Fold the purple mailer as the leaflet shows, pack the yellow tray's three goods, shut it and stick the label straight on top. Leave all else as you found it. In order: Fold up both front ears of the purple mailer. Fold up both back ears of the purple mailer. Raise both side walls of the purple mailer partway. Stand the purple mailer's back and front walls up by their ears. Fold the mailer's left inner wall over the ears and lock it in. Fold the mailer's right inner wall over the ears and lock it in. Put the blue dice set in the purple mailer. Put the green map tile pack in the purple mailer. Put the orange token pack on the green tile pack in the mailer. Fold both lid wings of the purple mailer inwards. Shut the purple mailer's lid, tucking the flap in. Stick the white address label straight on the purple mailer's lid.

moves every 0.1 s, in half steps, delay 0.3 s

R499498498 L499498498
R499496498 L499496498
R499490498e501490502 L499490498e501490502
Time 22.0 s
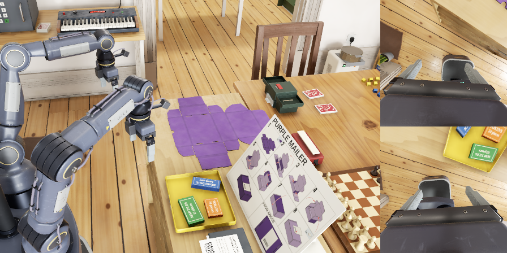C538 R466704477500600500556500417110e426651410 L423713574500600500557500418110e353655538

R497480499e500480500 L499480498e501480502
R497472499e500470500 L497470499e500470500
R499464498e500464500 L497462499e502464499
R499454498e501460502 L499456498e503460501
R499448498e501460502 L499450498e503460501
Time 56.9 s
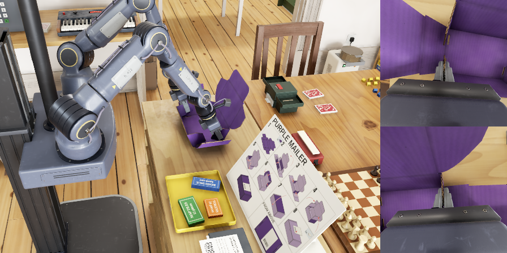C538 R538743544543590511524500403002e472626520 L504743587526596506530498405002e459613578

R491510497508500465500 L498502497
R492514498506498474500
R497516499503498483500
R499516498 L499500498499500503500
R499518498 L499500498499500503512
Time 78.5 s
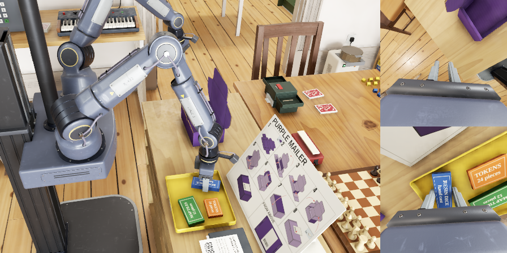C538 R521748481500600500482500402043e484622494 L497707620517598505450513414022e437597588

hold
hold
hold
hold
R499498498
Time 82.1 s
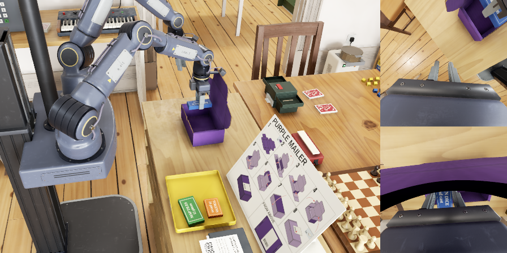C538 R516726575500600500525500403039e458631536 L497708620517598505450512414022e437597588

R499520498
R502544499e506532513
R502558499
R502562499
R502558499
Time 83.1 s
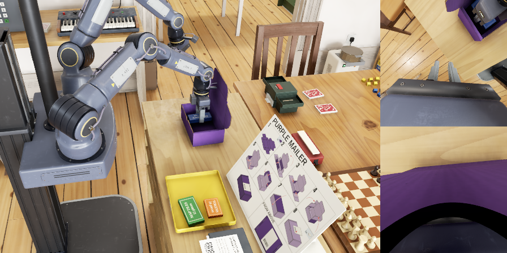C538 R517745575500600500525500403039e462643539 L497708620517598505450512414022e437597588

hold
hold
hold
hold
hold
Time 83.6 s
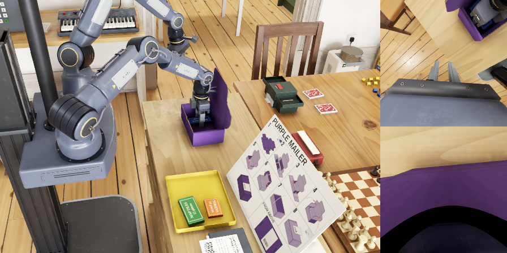C538 R517749575500600500525500403047e463646539 L497708620517598505450512414022e437597588

R498466497
R498432497
R497402495
R496390483500500500505
R504416443e485432471
R513456403500500500510
R517482384
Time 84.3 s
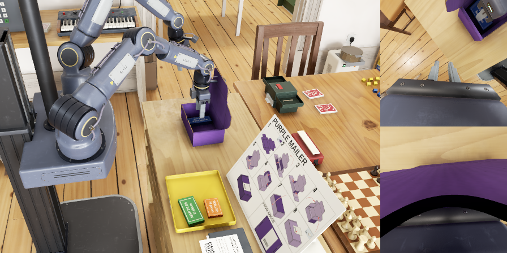C538 R517733575500600500525500403047e461637537 L497708620517598504450512414022e437597588

R520494374500500500505
R517500374
R514500373498502501503
R508502375498512501500e519474453
R501504375500526500500e514478456
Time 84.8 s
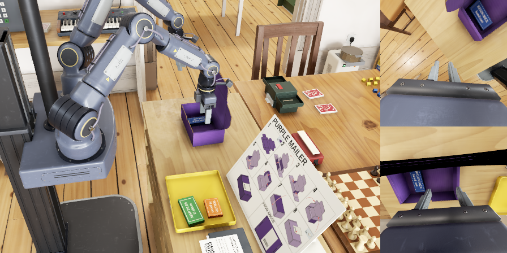C538 R522724547500600501525500403062e461620526 L497708620517598504450512414022e437597588

R489508379499542498500
R479514378499554498500
R475516383500560500500
R471516381500566500500
R471516384500568500500
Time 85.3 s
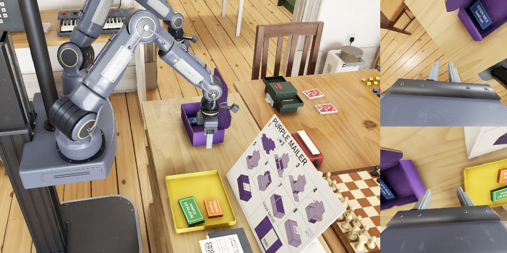C538 R522726513500600500500500400065e466612512 L497708620517598505450512414022e436597588

R471516388500566500500
R470516387498564501500e524504464
R469516385498564501500e527508462
R469516385500566500500e530510452
R469516392500564500500
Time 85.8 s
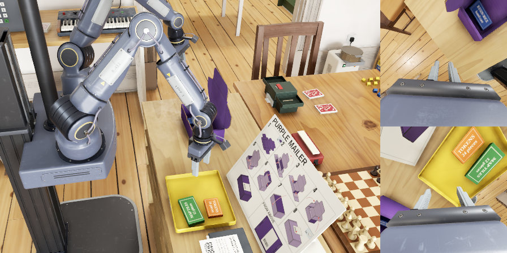C538 R515731481500600500441501419065e470609500 L497708620517598505450513414022e436597588

R476512412500550500500
R485508443500532500500
R492504471499516498500
R497500492497506499500
hold
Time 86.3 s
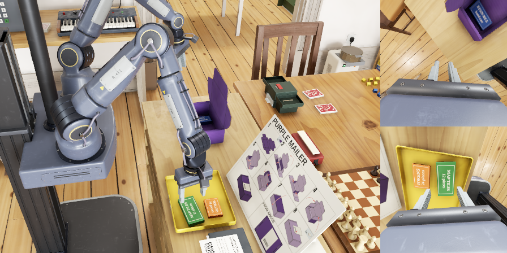C538 R508735453500600501408500462065e478611487 L497708620517598505450513414022e437597588

R498498501
hold
hold
R498500501
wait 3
R498526501
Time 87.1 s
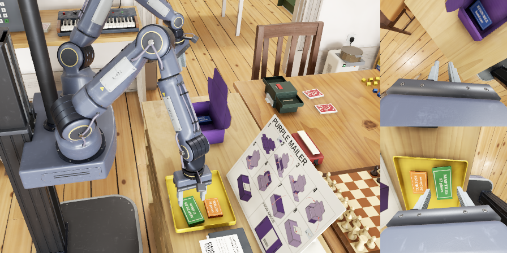C538 R508735451500600499406500467065e479612486 L497708620517598505450513414022e437597588

R498552501
R499552498
R499540498502500499496
R497526499
R497516499
hold
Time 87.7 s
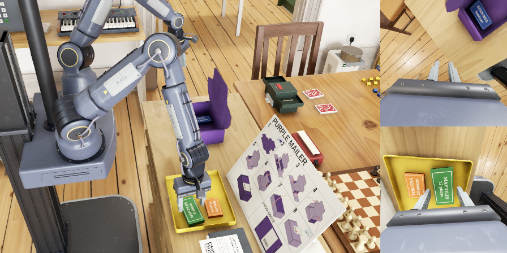C538 R508744451500600499406500467065e484617483 L497708620517598505450513414022e437597588

R500500500500498500496
hold
R498498501500500500496
hold
R499498498500500500496
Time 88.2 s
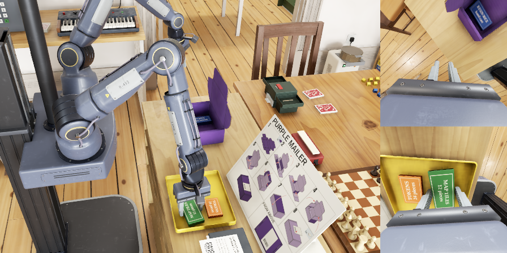C538 R508748451500600500406500466057e486620480 L497708620517598505450513414022e437597588

R499498498
hold
hold
R498468501
R500436507500496500500
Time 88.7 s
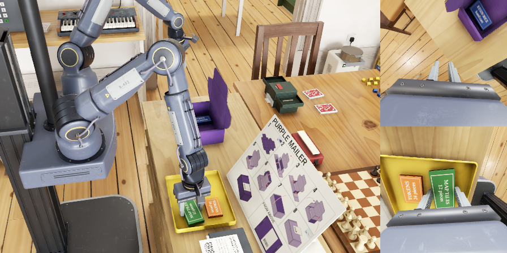C538 R508748451500600500406500466055e486620481 L497708620517598505450513414022e437597588

R508422536500480500500e452454550
R514428566500462500500e450460561
R521450590500446500500
R527474603500438500500
R528488607500434500500
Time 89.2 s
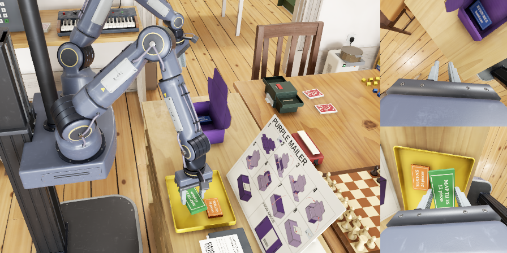C538 R509735457500600500410500456055e479613486 L497708620517598505450513414022e437597588

R527488605500436500500
R526486608500436500500
R528488610500436500500
R528488607502436499500
R527488605502436499500e493516536
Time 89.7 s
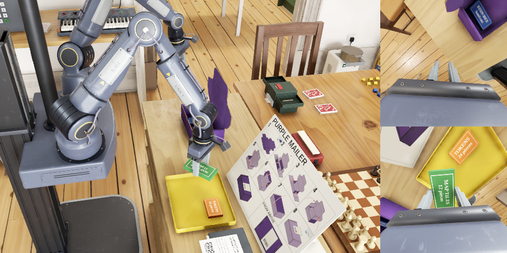C538 R516729485500600500450500413055e470609500 L497708620517598505450513414022e437597588

R523488611500440500500
R518490617500446500500
R509492618500460500500 L499498498
R500496619502474499500
R492500618502488499500
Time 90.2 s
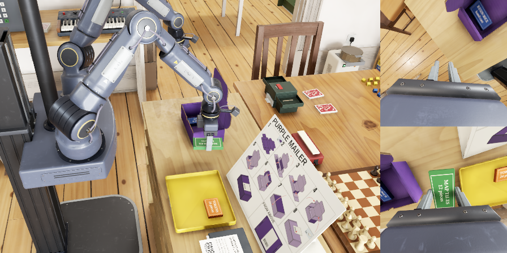C538 R523726516500600499508499400055e467612511 L497708620517598505450513414022e437597588

R485500612e482536554
R486502588e485532545
R491500557e492524527
R495500528503500501500e498512511
hold
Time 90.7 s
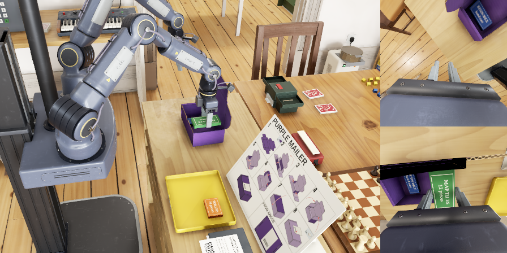C538 R522726548500600499525499403055e463620524 L497708620517598505450512414022e437597588

R498498497
hold
hold
hold
R499498496
hold
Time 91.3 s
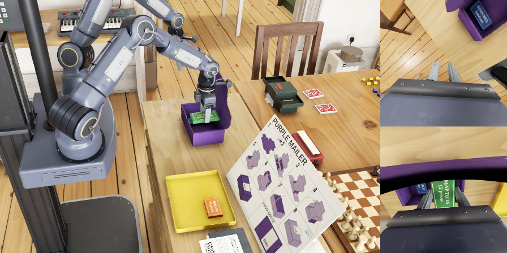C538 R521726554500600500525500403055e461623528 L497708620517598505450512414022e437597588

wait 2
R501520497
R502544499
R502558499
R502560499
R502554499
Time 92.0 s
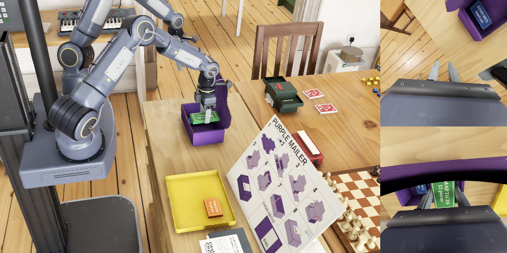C538 R521728554500600500525500403055e462624528 L497708620517598505450513414022e437597588

R502548499
R499536498
R499528498500500500510
R499518498500500500509
R499510498
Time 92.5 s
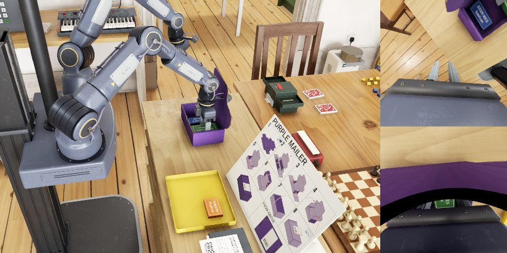C538 R522743554500600500525500403055e467633531 L497708620517598505450513414022e437597588

R499504498
hold
hold
hold
hold
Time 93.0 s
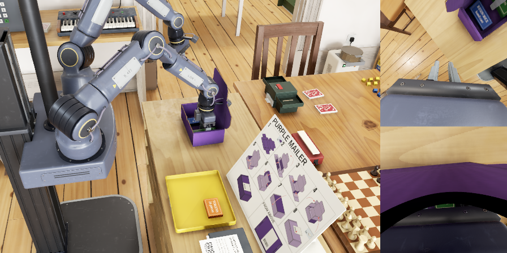C538 R522748554500600500525500403064e468637531 L497708620517598505450512414022e436597588

R498468497
R498432497
R497402495e470442489
R497394485500500500497
R501420448
R508454407
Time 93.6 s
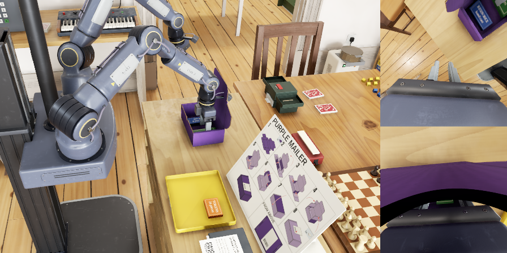C538 R522739554500600500525500403064e467632530 L497708620517598505450512414022e437597588

R511484383498506501500
R511498378500516500500
R508506378500530500500
R504510383500546500500e518492466
R500514388500558500500
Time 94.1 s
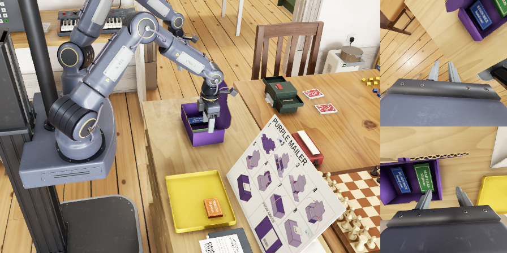C538 R524724533500600500521500402061e464616519 L497708620517598505450512414022e437597588

R499514393500564500500
R500514398500566500500
R500514402498564501500
R499514403498564501500
R499516403499564498500
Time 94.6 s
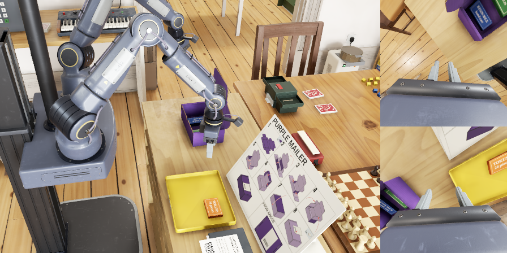C538 R525728502500600501472501404061e470613508 L497708620517598505450512414022e436597588

R500516405499564498500e528518478
R499514401500566500500e532522476
R499514403500564500500
R498514406500562500500
R499510428500548500500
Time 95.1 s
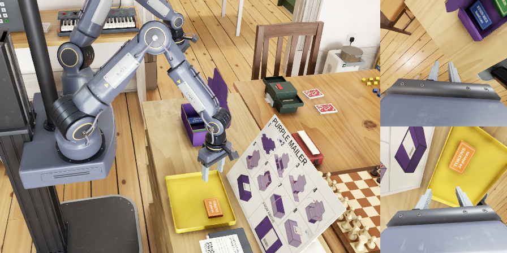C538 R526732475500600500421500438061e477616501 L497707620517598505450513414022e437597588

R499506450499534498500
R499502474499518498500
hold
hold
hold
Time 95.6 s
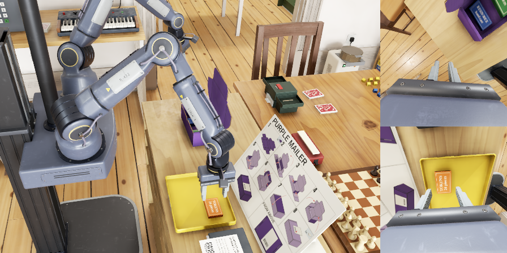C538 R526735456500600500402500480061e484621492 L497707620517598505450513414022e437597588

hold
R498500501
R498500504
hold
hold
hold
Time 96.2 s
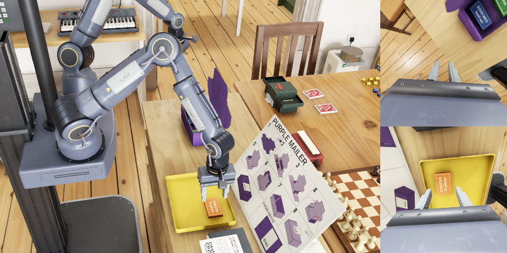C538 R526735455500600500402500481061e484621492 L497707620517598505450513414022e437597588

R499526498
R498552497
R499554496
R501538497500500500496
R497524499
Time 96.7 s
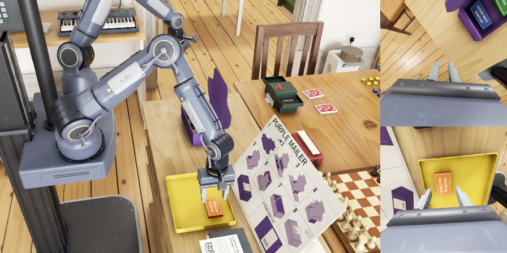C538 R526740456500600500402500481061e485622492 L497707620517598505450513414022e437597588

R497514499
R500506500
R500502500500500500496
hold
R497498499500500500496
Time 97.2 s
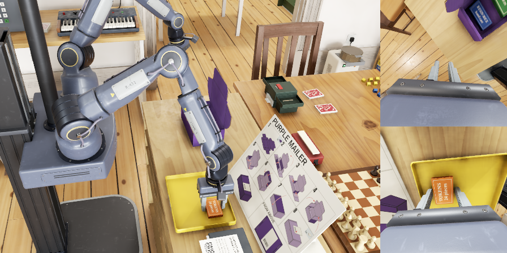C538 R526748455500600500402500481057e490629490 L497707620517598505450513414022e437597588

hold
R497498499500500500496
hold
R500498500500500500496
hold
R497492499
R497466499500500500506
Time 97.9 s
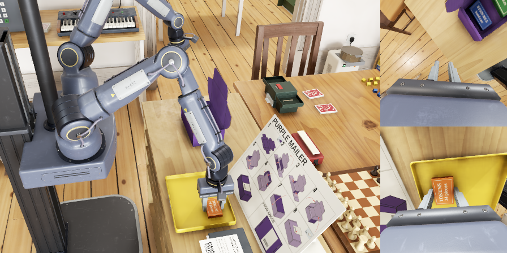C538 R526748455500600500402500481049e490629490 L497707620517598505450513414022e437597588

R498438508500496500500e474464518
R498424536500476500500e461452532
R498426567500454500500e451450539
R499452586500440500500e457462537
R499478593500434500500e468478534
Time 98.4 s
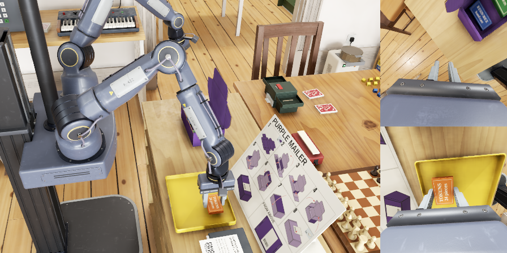C538 R526741456500600500402500480049e487625491 L497707620517598505450513414022e437597588

R498488596500432500500e472486534
R497488594500434500500e476490532
R498486596500432500500e476490529
R500488598500432500500e479494526
R500490598501432502500e482498527
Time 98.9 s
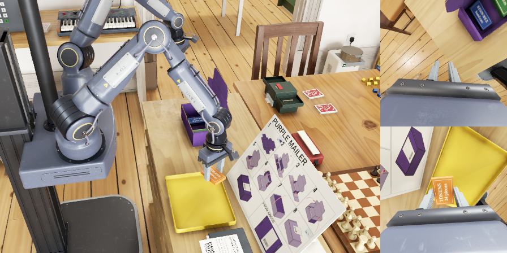C538 R526730479500600500427500431049e476615501 L497708620517598505450513414022e437597588

R498488596503434501500e484500526
R497488604503434501500
R495488613500438500500
R492492618500452500500
R489496622502466499500
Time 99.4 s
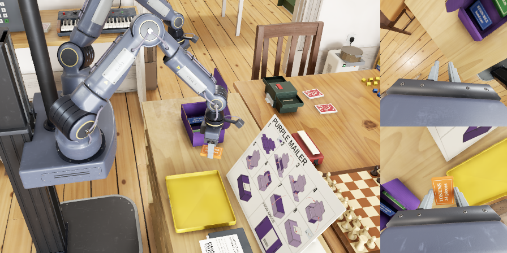C538 R526727506500600500484500401049e470613509 L497708620517598505450513414022e437597588

R488500623502482499500
R486502617
R489502593e484536547
R493500563
R496498529
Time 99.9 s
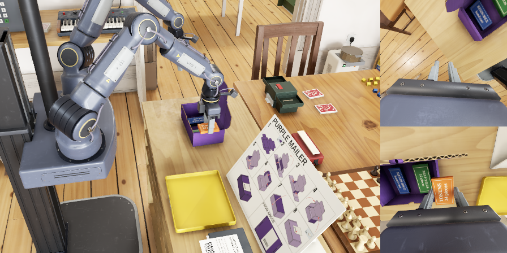C538 R524725539500600500524500403049e465618521 L497708620517598505450513414022e437597588

R496498505
hold
hold
hold
hold
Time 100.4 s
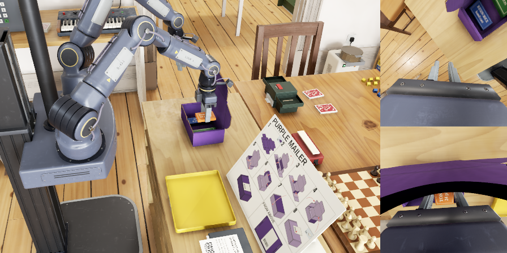C538 R522726554500600500524500403049e462623528 L497708620517598505450513414022e436597588

hold
R499498496
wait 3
R501530497
R502558499
R503568498500498500500
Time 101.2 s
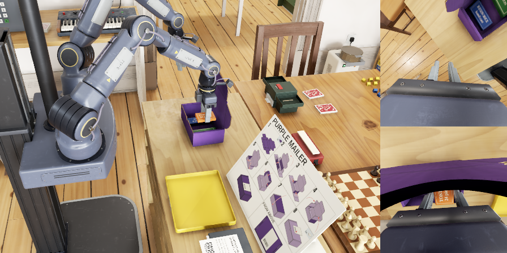C538 R522726554500600500524500403049e462623528 L497708620517598505450512414022e436597588

R502560499
R502548499
R500536500500502500510
R499522498500502500509
R499514498
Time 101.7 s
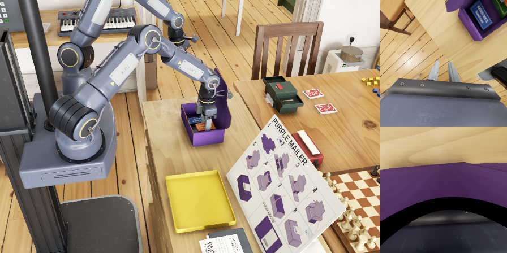C538 R523741554500600500525500403049e466631530 L497708620517598505450512414022e436597588

hold
hold
hold
hold
hold
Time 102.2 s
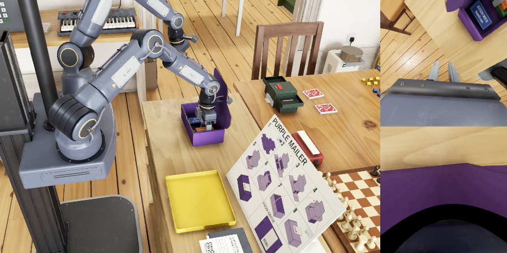C538 R523746554500600500524500403058e468636531 L497708620517598505450513414022e436597588

hold
R496466498500500500496 L510488483497498499500
R494430495502498499500 L523478467493496500500
R495402486504492495500e471432479 L533468453491496501500
R501390477506484491496e466418465 L541462443490494502500
R512410458515468483496e482414435 L543460439490494502500
R521434439523454474496e502414401 L544460440490496502500
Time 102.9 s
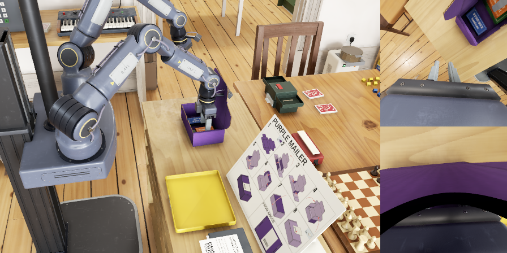C538 R522736553501600501526501403054e466630529 L500705616516599501451509413022e437596587

R525446431527446472496e517424374 L547468445490508502500
R525448434526446470496 L547478455491524501500
R523452435527446469496 L538492471494534499500
R523450438527444472496 L530498484496540498500
R526454446523442474496 L525504490497544499500
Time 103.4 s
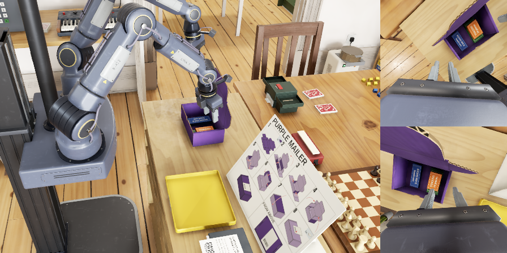C538 R527715540517596523561508421044e463607507 L513695600514599491449500414022e440598582

R529466461520440479496 L523506494500544500500
R535480480514436488496 L524508496499544498500
R539494497509432496496 L524508496499544498500
R539502507504432499496 L522508497497542499500
R536504509503436501496e566574525 L521506495498540501500
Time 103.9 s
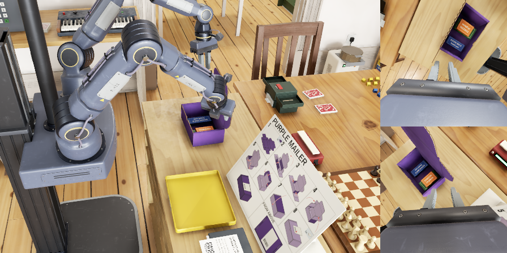C538 R535703526517583553594503466034e471604467 L522696597509598485420498440022e447604586

R527504508501448502496 L515504497500534500500
R518502505500464500496 L510504498499524498500
R507498500500482500497
R500498500 L497498499500502500500
hold
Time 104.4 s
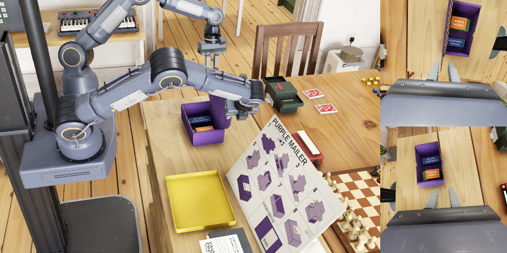C538 R545704528484581557597503522024e487622467 L528698596502598481404497473022e455611589

hold
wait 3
R497498502
hold
hold
hold
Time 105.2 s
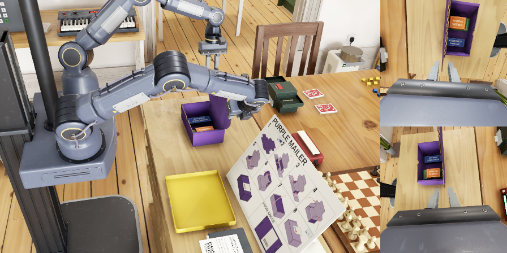C538 R546704528482581556596503527023e490625468 L528698596502598481403497476022e456612589

R492520513502502499500 L497518499
R488540525501504497500 L497536499e514514495
R489540527499504498500 L497542499
R490530524500502500477 L497536499501502497478
R493518515 L497522502
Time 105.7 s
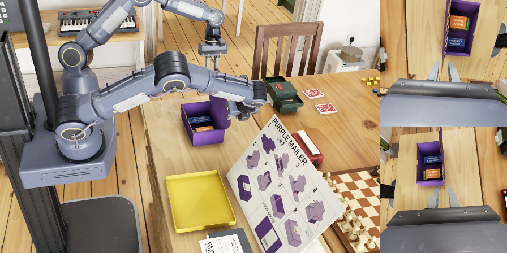C538 R545707530483581556597503526023e490625468 L528701596502598481403497476022e456612590

R495508506 L497510499500500500500
hold
hold
hold
hold
